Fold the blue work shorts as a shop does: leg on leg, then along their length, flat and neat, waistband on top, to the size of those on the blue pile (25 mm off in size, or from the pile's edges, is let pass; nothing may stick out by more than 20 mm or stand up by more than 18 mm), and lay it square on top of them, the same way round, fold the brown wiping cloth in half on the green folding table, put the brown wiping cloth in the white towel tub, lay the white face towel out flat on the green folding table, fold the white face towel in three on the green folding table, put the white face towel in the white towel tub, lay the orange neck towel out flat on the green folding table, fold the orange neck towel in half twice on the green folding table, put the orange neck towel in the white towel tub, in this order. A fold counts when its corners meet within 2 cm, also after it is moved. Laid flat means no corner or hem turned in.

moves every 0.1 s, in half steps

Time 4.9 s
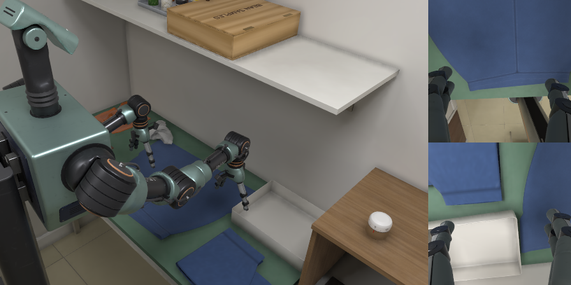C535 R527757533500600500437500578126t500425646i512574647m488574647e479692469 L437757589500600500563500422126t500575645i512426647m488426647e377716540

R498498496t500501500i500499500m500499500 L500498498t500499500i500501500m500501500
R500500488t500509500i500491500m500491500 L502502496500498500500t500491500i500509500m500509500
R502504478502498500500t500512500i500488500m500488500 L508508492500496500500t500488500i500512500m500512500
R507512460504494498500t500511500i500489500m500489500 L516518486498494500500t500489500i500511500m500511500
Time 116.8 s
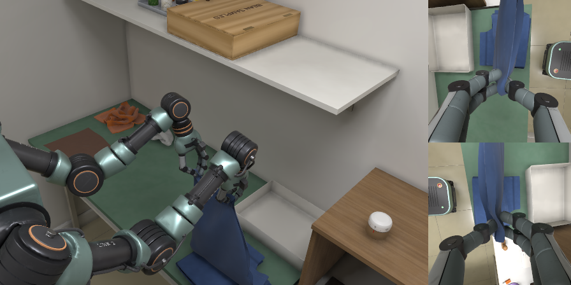C535 R520703473497596528575483564002t500490644i512508647m488508646e469681406 L495703502528596494426517435000t500509645i512495647m488492646e417680466

R510476504502500494500 L506476510
R512476506504500494500 L508476510504500496500
R512474508504500494500 L508476512504500496500
R512474506 L508476512506500496500
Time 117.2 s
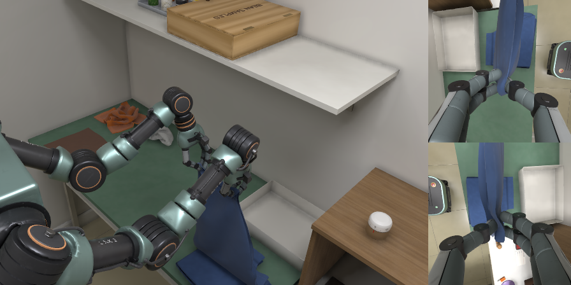C535 R523699476501595531574479564001t500490644i512508647m488508646e470679407 L498699504530595496426521436000t500509645i512495647m488492646e418678468

R512476508502500496500 L508476512506500496500
R514476508504500494500 L510476512504500496500
R516476508504500494500 L512478514504500496500
R516478510504500494500 L512478514504500496500
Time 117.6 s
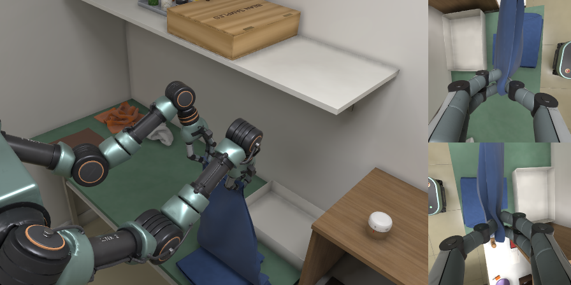C535 R526695479504594533573475564001t500490644i512508647m488509646e473675409 L501694507533594499427525437000t500509645i512495647m488492646e420674470

R516478510504500494500 L510480514504500496500
R514478510504500494500 L510480514506498496500
R514480510502502494500 L512482514506498496500
R516480510504502494500 L512482514504500494500
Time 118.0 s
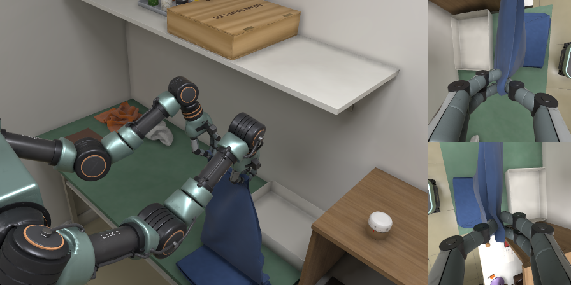C535 R530691482508593535572471562001t500490644i512508647m488509646e474672410 L505691511536593503428529437000t500509645i512495647m488492646e421671471

R516482510504500494500 L512484516504500494500
R516484512504500494500 L512484516506500496500
R516484512504500494500 L512484516506500494500
R516486510504500494500 L512486514506500494500
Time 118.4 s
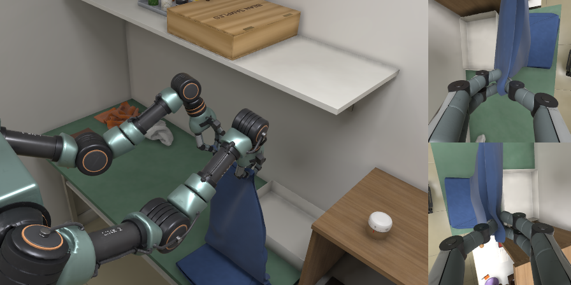C535 R533689485510592538571467562001t500490644i512508647m488509646e476668411 L508688514539592505429534438000t500509645i512495647m488492646e422668474

R518484510504500494500 L512486516506500494500
R518486512506500494500 L514486516504500494500
R518486512506500494500 L514488516504500494500
R518488512504500492500 L514488518506500494500
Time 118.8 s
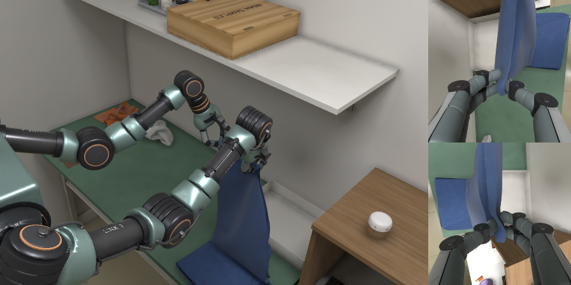C535 R538686489514590541570461560001t500490644i512508647m488509646e478665411 L513686518543590508430539440000t500509645i512495647m488492646e423665476

R518488512504500492500 L514490516506500496500
R516488512504500494500 L512490516506500496500
R514490508504500494500 L510490514504500494500
R512492506 L508492510504500496500
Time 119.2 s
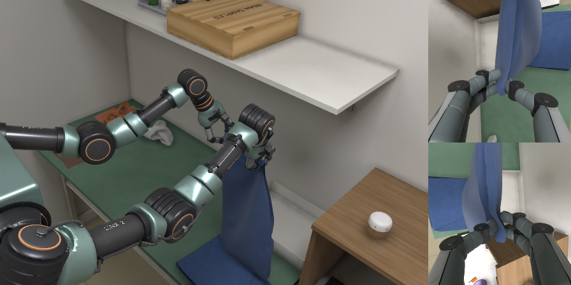C535 R542685492517588544568457559001t500490644i512508647m488509646e479662412 L517685521546588511432543441000t500509645i512495647m488492646e424661477

R508492502502500496500 L504494508504500498500
R504494498502500498500 L500496504502500498500
hold
hold
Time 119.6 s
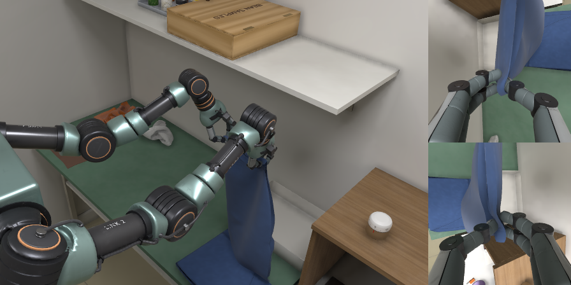C535 R543685493518588545568456559001t500490644i512508647m488509646e480660412 L518685522547588511432544441000t500509644i512495647m488492646e424660478

hold
hold
hold
hold
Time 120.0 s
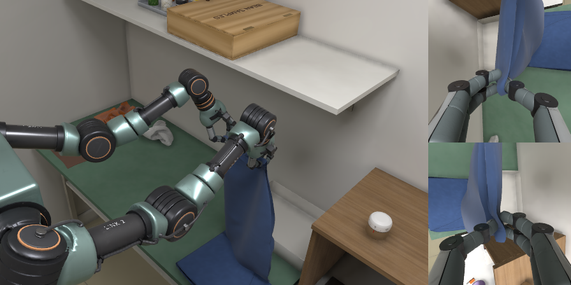C535 R543685493518588545568456559001t500490644i512508647m488509646e480660412 L518685522547588512432544441000t500509644i512495647m488492646e424660478

hold
hold
hold
hold
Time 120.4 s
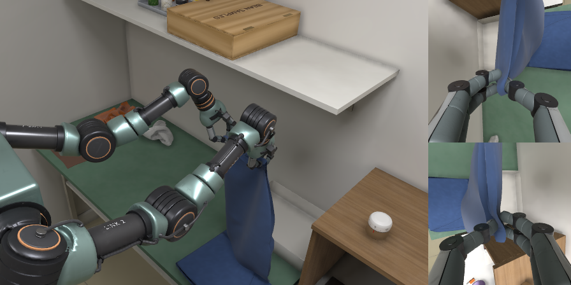C535 R543685493518588545568456559001t500490644i512508647m488509646e480660412 L518685522547588512432544441000t500509644i512495647m488492646e424660478

hold
hold
hold
hold
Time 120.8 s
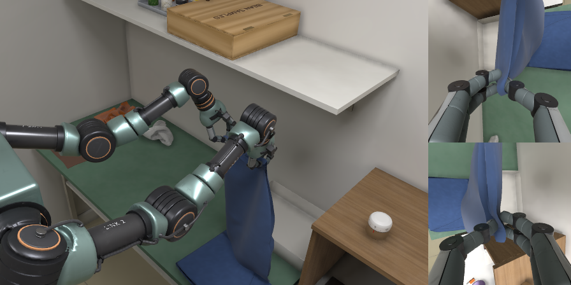C535 R543685493518588545568456559001t500490644i512508647m488509646e480660412 L518685522547588512432544441000t500509644i512495647m488492646e424660478

hold
hold
hold
hold
hold
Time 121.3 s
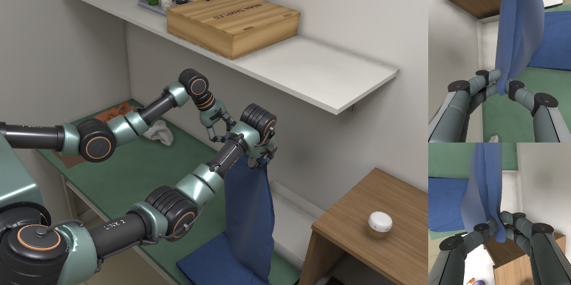C535 R543685493518588545568456559001t500490644i512508647m488509646e480660412 L518685522547588512432544441000t500509644i512495647m488492646e424660478

hold
hold
hold
hold
hold
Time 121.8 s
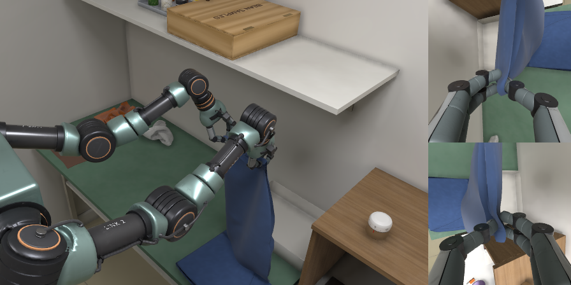C535 R543685493518588545568456559001t500490644i512508647m488509646e480660412 L518685522547588512432544441000t500509644i512495647m488492646e424660478

hold
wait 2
R494496492 L490498496
R492498490 L488500494
R488502488498500502500 L484502490500500502500
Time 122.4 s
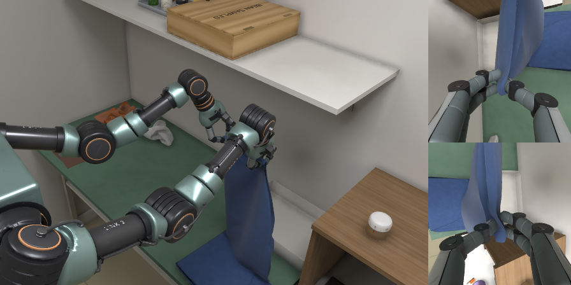C535 R542685493518588545568456559001t500490644i512508647m488509646e480662412 L517685521547588512432544441000t500509644i512495647m488492646e424661477

R484504484496500502500 L482504488498500504500
R482504482496500502500 L480506486496500504500
R482506480496500504500 L476508484496500504500
R482508480496500504500 L476508484498500504500
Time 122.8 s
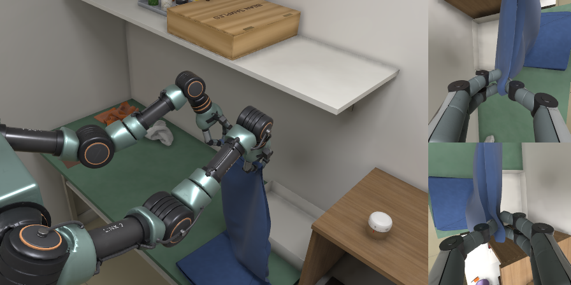C535 R539687490516589542569459560001t500490644i512508647m488509646e478665411 L514687519544589509431541440000t500509645i512495647m488492646e423664476

R482510480496500504500 L478508484498500504500
R482508482496500504500 L478510486498500504500
R480510482496500504500 L478510486496500506500
R482510482496500504500 L478510486496500506500
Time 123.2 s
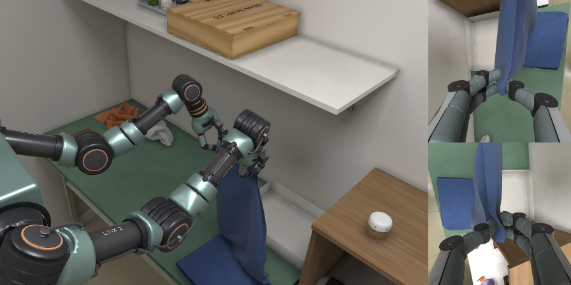C535 R535689487513591540570463561001t500490644i512508647m488509646e477668411 L511689515542591507430537439000t500509645i512495647m488492646e422668474

R482510480496500504500 L478510486496500504500
R482510482496500504500 L478512486496500504500
R482512482496500504500 L478514486496500506500
R482512482496500504500 L480512486
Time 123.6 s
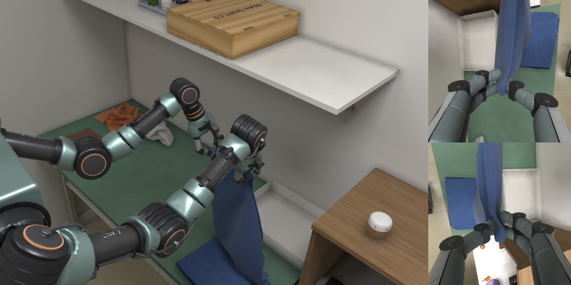C535 R532692484510592538571467562001t500490644i512508647m488509646e475672410 L507692513539592504429533438000t500509645i512495647m488492646e421671472

R482512482496500504500 L480512486496500504500
R482512482496500504500 L478514486496500506500
R482512482496500504500 L478514486496500506500
R484512482494500504500 L480514486496500504500
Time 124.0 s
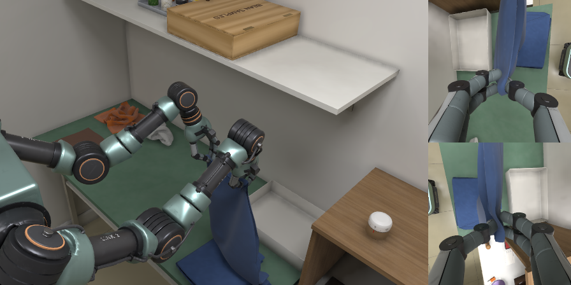C535 R529696481506593535573471563001t500490644i512508647m488509646e473675409 L504696510535594501428528437000t500509645i512495647m488492646e420674471

R484512484496500504500 L480512486496500504500
R484512484496500504500 L480512488496500504500
R482514482496500506500 L480514488496500504500
R484514482 L480514488496500504500
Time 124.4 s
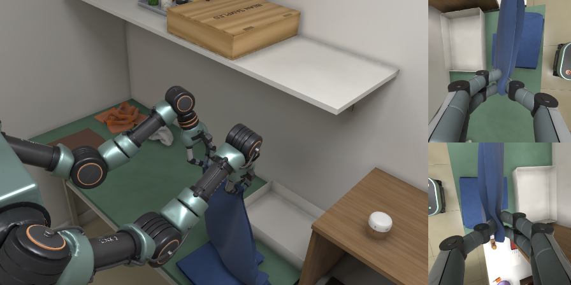C535 R525699478503594533574476563001t500490644i512508647m488509646e472677408 L501699507533594498427524436000t500509645i512495647m488492646e419676469

R484514482498500504500 L480514486496502504500
R484512484496498504500 L480516486496502504500
R484512484496498504500 L480516486496500504500
R484514484498500504500 L480514488
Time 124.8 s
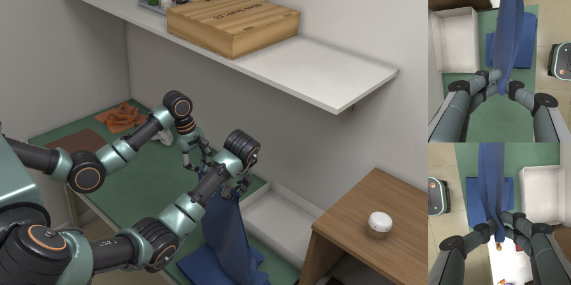C535 R523702476500595531574479564001t500490644i512508647m488509646e470680406 L498702504531595495426521436000t500509645i512495647m488493646e417679468

R484516484498500506500 L480514488496500502500
R484514482496500506500 L480514488496500504500
R484512484 L482516488496500504500
R484516484498500504500 L482516488496500504500
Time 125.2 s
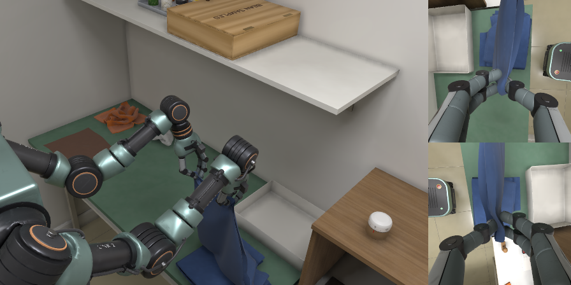C535 R519707473496595530575483564001t500490644i512508647m488509646e468683405 L494707502529596492426517435000t500509645i512495647m488493646e416682466

R484516484498500506500 L480516488496502502500
R486512486498500504500 L482514488496502502500
R488512486498500502500 L484512490
R490508490498500502500 L488508494498500502500
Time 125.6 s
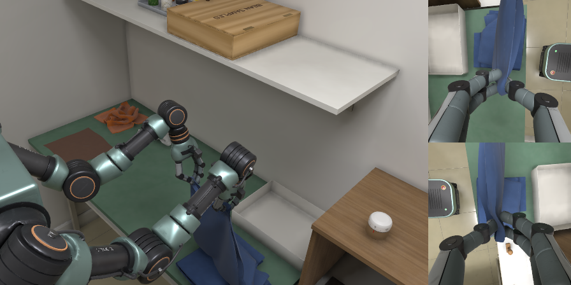C535 R517710470493596528575486565001t500490644i512508647m488509646e467686403 L492710499527596489425514435000t500509645i512495647m488493646e414685464

R492504492498500502500 L492504496
R496502494 L494500498
hold
hold
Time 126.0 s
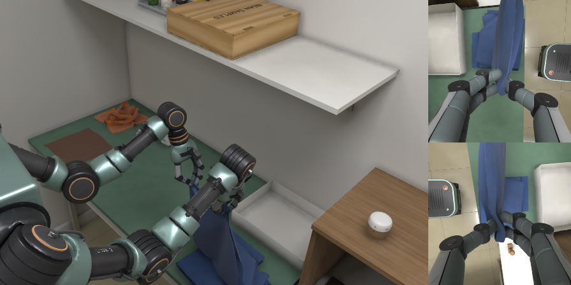C535 R516711470492596528575487565001t500490644i512508647m488509646e467686403 L491711499527596489425513435000t500509645i512495647m488493646e414685464

hold
hold
R496496496
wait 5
B498500500
B488500500
B476499500
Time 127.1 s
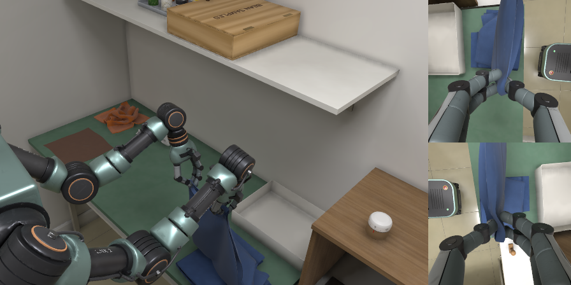C535 R515712469492596527575488565001t500490644i512508647m488509646e465686402 L490712498526596488425513435000t500509645i512495647m488493646e412685463

B472499500
B480500500
hold
hold
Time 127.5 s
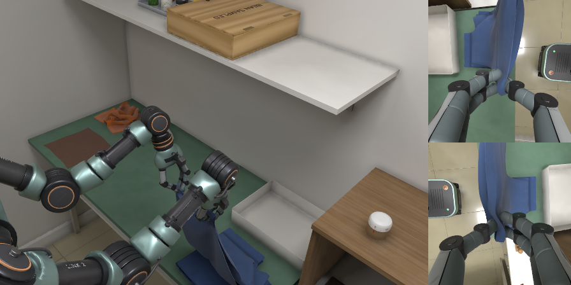C535 R506710461493596528575486564001t500490644i512508647m488509646e458686396 L481709490527596489425514435000t500509645i512495647m488493646e406685457

R518510514
hold
hold
hold
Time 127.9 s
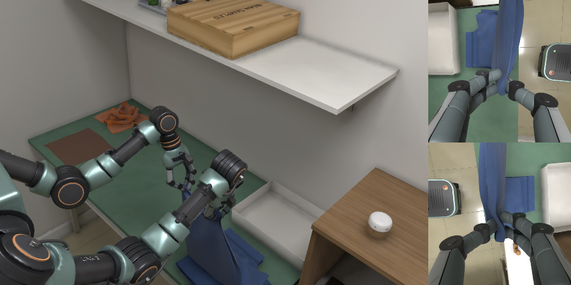C535 R510712465492596527575488565001t500490644i512508647m488509646e459686397 L485712493526596488425513435000t500509645i512495647m488493646e406685458

hold
hold
L498500504
hold
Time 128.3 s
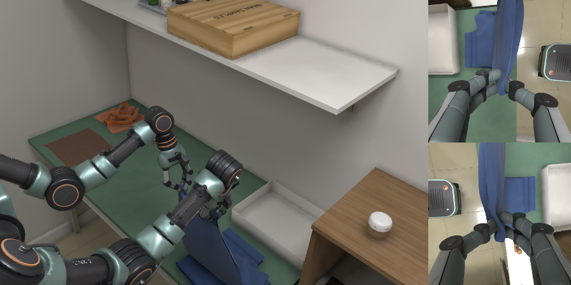C535 R508711463493596528575487565001t500490644i512508647m488509646e459686396 L483711492527596489425513435000t500509645i512495647m488493646e406685458

R502502502 L502500502
hold
hold
hold
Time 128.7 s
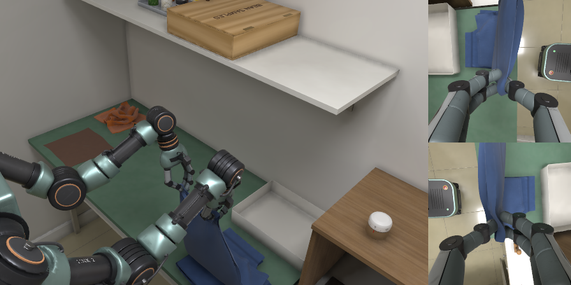C535 R508712463493596528575487565001t500490644i512508647m488509646e459686397 L484711492526596489425513435000t500509645i512495647m488493646e406685458

hold
hold
hold
hold
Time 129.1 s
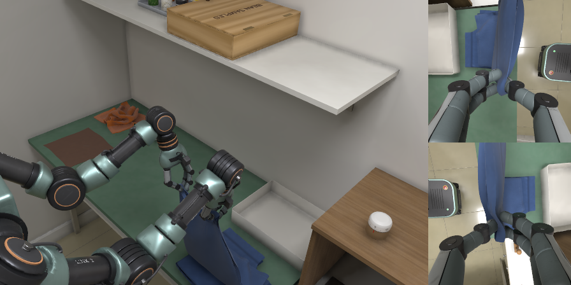C535 R508712463492596528575487565001t500490644i512508647m488509646e459686396 L484711492526596489425513435000t500509645i512495647m488493646e406685458

hold
hold
hold
hold
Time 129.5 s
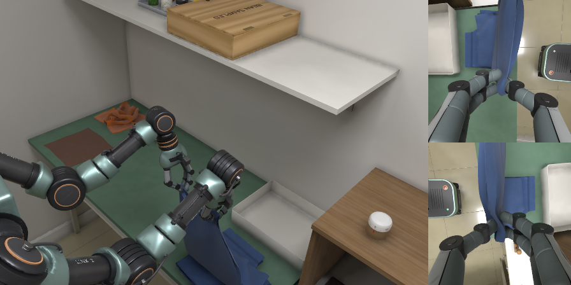C535 R508712463493596528575487565001t500490644i512508647m488509646e459686396 L484711492527596489425513435000t500509645i512495647m488493646e406685458

hold
hold
R496500496 L494502498
R494506494498500502500 L492508496498500502500
R492514492 L490514494
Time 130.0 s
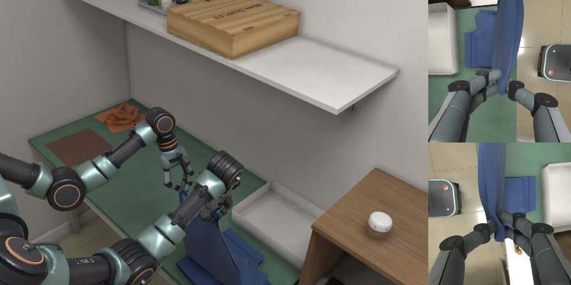C535 R508713463492596527575488565001t500490644i512508647m488509646e459687396 L483712492526596488425512435000t500509645i512495647m488493646e406685457

R490518490498500504500 L488520494496500504500
R490524490496500504500 L486526492496500506500
R490528490494500506500 L486528492496500506500
R488530488494498506500 L486532490496500506500
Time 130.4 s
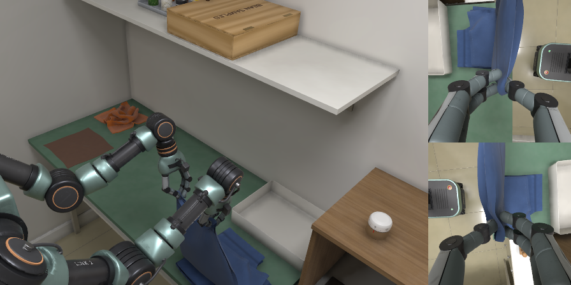C535 R506718462489596525576492565001t500490644i512508647m488509646e458688395 L481718490523596485425508435000t500509645i512495647m488493646e405687457

R488528488496498506500 L486532492496500506500
R490528488496500504500 L486530492496500504500
R490530488496500504500 L486530492494500504500
R490530488494500504500 L486530492496500506500
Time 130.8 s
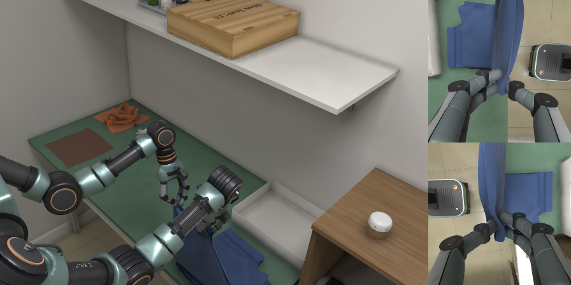C535 R504725460485596522576497565001t500490644i512508647m488508646e457689394 L479725489519596482425503434000t500509645i512495647m488493646e403689457

R490530488494500504500 L486530492496500506500
R490530488494500504500 L486530492496500506500
R490530488494500506500 L486530492496500506500
R490530488496500504500 L486530492498500506500
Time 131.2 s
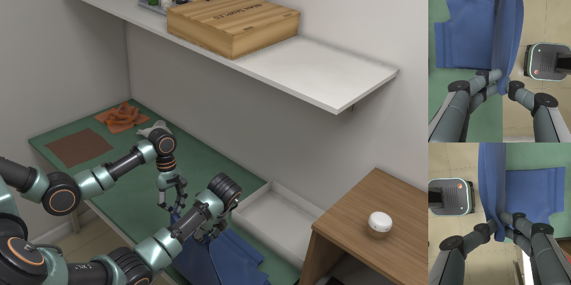C535 R502732458481597517576503565001t500490644i512508647m488508646e457690393 L477732487515597479425497434000t500509645i512495647m488493646e402690457

R490530488496500504500 L486532492498500506500
R490530488494500504500 L486532492496500506500
R490530488494500504500 L486532492496500506500
R490526490496500504500 L488528494498500506500
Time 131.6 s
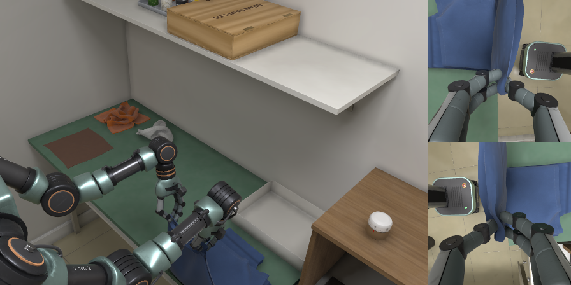C535 R501739456478597514575507565001t500490644i512508647m488508646e456691392 L475739485511597476425492434000t500509645i512495647m488493646e401690457

R492524490496500504500 L488524494498500504500
R494520492496500502500 L490518496498500504500
R494512494 L490512496
L494504500
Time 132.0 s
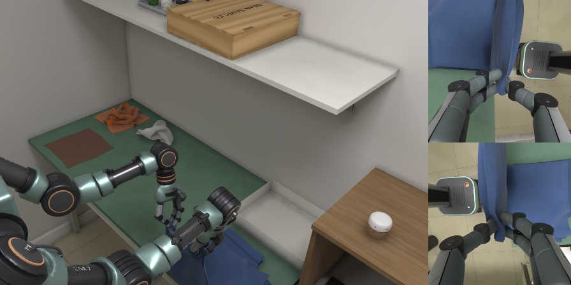C535 R499744456477596512575510565001t500490644i512508647m488508646e456691392 L474743484508596475425489435000t500509645i512495647m488493646e401690457

hold
hold
hold
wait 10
B501500500
